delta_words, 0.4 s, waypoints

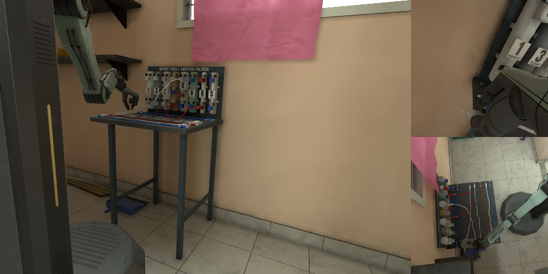R -518 128 1534, -12 96 26, 71 -10 70, 0, tips 19 43 148, 22 70 150, 8 53 77, -13 50 68. Base. Camera 887, 1 20 98, 100 -5 0

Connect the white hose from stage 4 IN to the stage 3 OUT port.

R right 47 up 27 near 32 tipaway 2 cw 25 tipleft 5t502518494i502483493m500500500r500500500 B500500500
